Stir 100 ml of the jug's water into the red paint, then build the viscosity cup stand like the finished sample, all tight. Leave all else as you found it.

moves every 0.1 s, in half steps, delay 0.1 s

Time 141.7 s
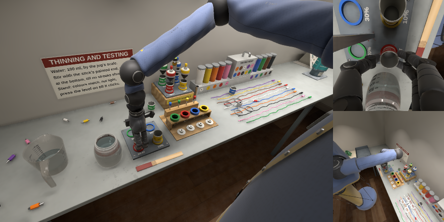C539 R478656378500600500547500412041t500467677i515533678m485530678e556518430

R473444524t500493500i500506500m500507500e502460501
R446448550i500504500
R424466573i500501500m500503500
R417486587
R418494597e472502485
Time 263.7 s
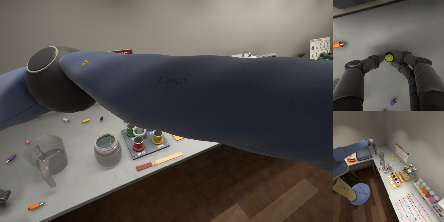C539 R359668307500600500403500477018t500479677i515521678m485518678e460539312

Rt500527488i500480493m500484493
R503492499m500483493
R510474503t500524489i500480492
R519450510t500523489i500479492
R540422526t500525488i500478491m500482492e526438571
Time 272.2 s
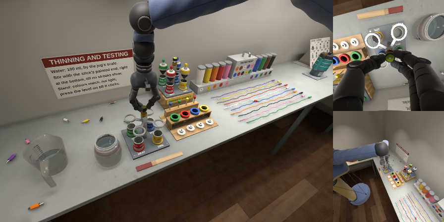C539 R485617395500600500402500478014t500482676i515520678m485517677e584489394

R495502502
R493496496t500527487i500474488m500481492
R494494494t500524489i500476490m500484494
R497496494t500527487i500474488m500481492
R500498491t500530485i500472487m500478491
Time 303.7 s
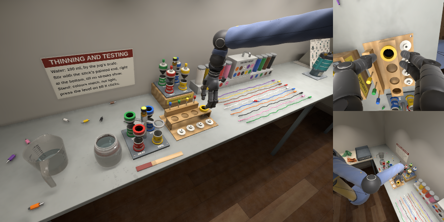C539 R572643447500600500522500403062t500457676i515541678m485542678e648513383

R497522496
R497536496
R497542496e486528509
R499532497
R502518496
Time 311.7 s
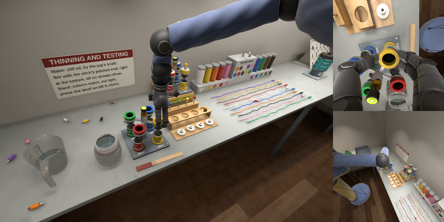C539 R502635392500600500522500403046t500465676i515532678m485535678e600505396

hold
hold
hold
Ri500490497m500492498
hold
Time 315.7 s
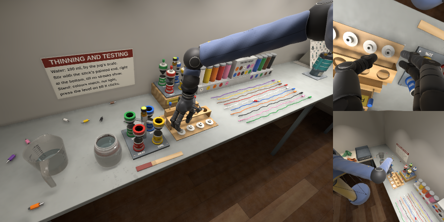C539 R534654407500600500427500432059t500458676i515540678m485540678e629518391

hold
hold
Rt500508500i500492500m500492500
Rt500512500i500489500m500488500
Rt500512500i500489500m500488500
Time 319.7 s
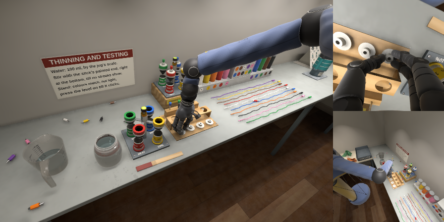C539 R535664408500600500427500432013t500481677i515516677m485517678e626522392

Rt500508498i500497499m500496499
Rt500509497i500496499m500494499
R500498496i500496499m500495499
R498480495
R496456495
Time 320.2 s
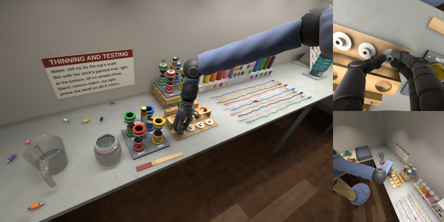C539 R535663407500600500427500432009t500483676i515515677m485516677e627522391

R478424495t500506498i500498500e496466503
R459398492i500497499
R442386489t500507498i500496499
R438388489m500494498
R431390488e450454509
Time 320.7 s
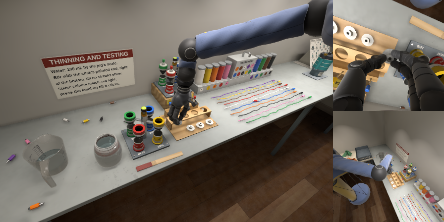C539 R524639406500600501427500432009t500484676i515515677m485516678e623512392

R425396487t500507497i500495498m500493498e442454510
R415404486e431458510
R408412485e422462510
R404416484e414462508
R402420484e411458504
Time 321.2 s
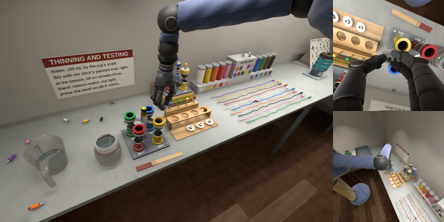C539 R502615404500600500427500432009t500484676i515515677m485516678e605500395

R398432483t500505498i500498499m500496498e400432496
R391452482e384418487
R393492483e383454489
R399540484m500495499e393510497
R424574489i500496499e415544502
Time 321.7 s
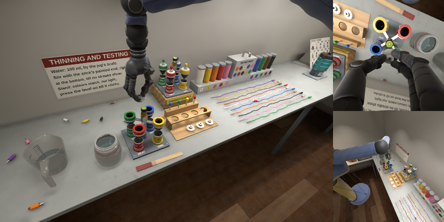C539 R474609400501600500427501432009t500484676i515515677m485516677e575487393

R451584494t500506498m500494499e444552504
R478568495t500507497i500495499m500493498e470544504
R496544495e486534504
R503522495e498522504
R503512495t500505498i500498499m500496498e501516503
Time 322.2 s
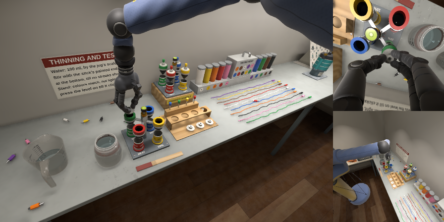C539 R467624399501600500427500432009t500484676i515515677m485516678e566496393

R499504497e499510502
hold
hold
hold
hold
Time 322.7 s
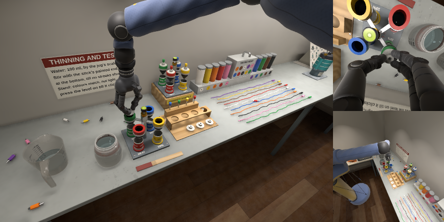C539 R467625399500600500427500432009t500484676i515515677m485516678e566496393

hold
R500496500491500491500
R499498502482500483500
R496506503482500483500
R497512501487500486500
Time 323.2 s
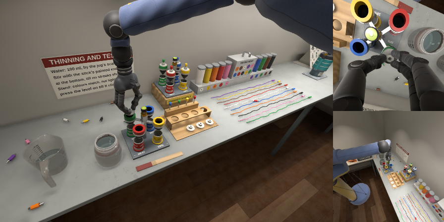C539 R467626400509599490427500431009t500484676i515515677m485516678e559498392

R498512499
R499506497
R502504496
R501504498
R496504503
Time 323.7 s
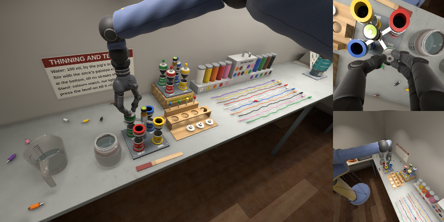C539 R467628400512599488427500431009t500484676i515515677m485516678e555499392

R494502503
R497504501506500506500i500496499m500494498
R503504495514500512500t500506498
R510502490518500517500i500495498e555498512
R509504487517500516500m500494498
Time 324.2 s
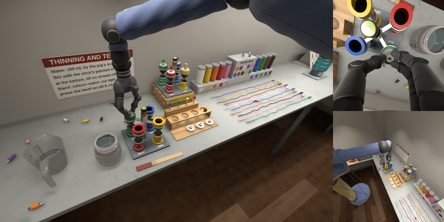C539 R467630401505600496427501431009t500484676i515515677m485516677e561499393

R506500489510500510500t500507497
R500500496
Ri500496499
hold
Rt500505499i500497499m500495499
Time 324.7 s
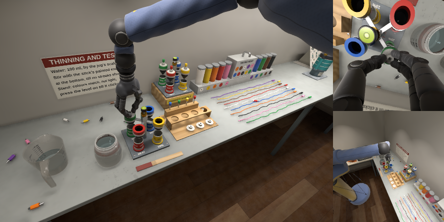C539 R467630400501600501427501432009t500484676i515514677m485516677e565499394

Rt500502500i500499500m500498500
Rt500499500i500501500m500501500
R500498496t500497500i500502500m500502500
Rt500496500i500503500m500503500
Rt500496500i500505500m500505500
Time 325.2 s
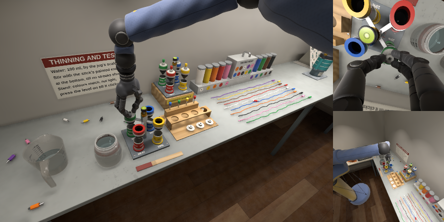C539 R467630400501600500427501432013t500481676i515516677m485517677e565499394

Rt500495500i500507500m500507500
Rt500496500i500508501m500507501
R499498497t500497500i500507501m500507501
Ri500506501
Ri500504501m500504501
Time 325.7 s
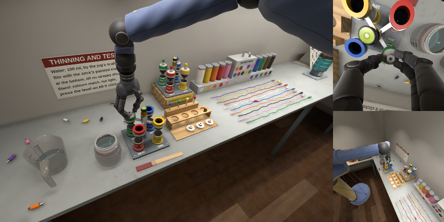C539 R467630400500600500427500432026t500476676i515524677m485525678e565499394

hold
R501494498i500502501
R504476497
R510454499i500500501m500500501
R535428503i500497500m500497500
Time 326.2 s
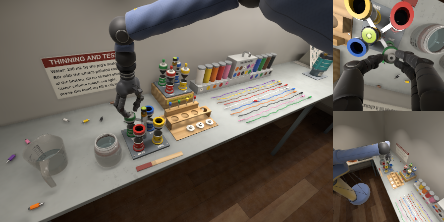C539 R468626400500600500427501432029t500476676i515526678m485527679e567497394

R564416507m500496499e574458501
R590422514m500497499e595462501
R604444518e602478500
R609486520m500499500e604504501
R608526519e599522501
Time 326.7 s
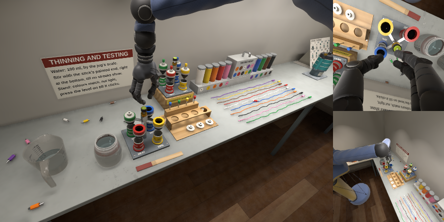C539 R491611404500600501427500431025t500476676i515524678m485524678e593489394

R604554518e590538501
R600562517e582542499
R600564517e584542495
R601564516e582538492
R602564517e584538488
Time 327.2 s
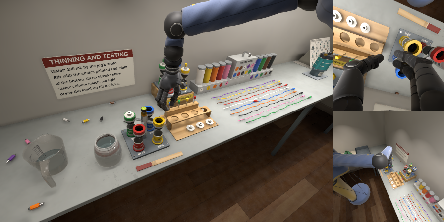C539 R518627410500600500427500431025t500476676i515524678m485523678e616499393

R602564517e576538486
R600564517e579540484
R598562516e576538482
R592562515e567534481
R577560512
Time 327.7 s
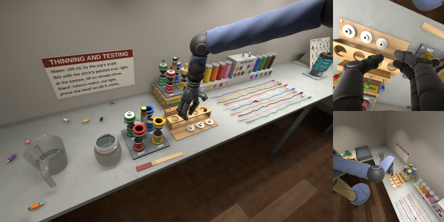C539 R545645415500600500427500431025t500476676i515524678m485523678e636508388

R545548506
R516532500e505528498
R499516497e502522501
R499508497e504518500
Re497510501
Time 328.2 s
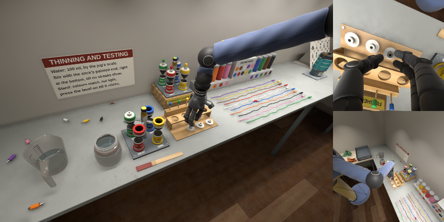C539 R551653416500600500427500432025t500476676i515524678m485523678e640514387

hold
hold
hold
R496508498e496516503
R492522498e495530504
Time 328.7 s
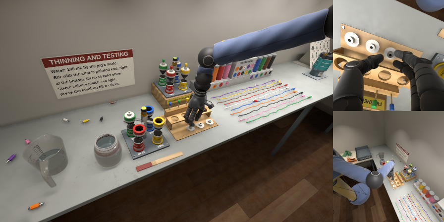C539 R550655416500600500427500432025t500476676i515524678m485523678e640515387

R492538498
R493542501
R496528500
R499514497
R500506496
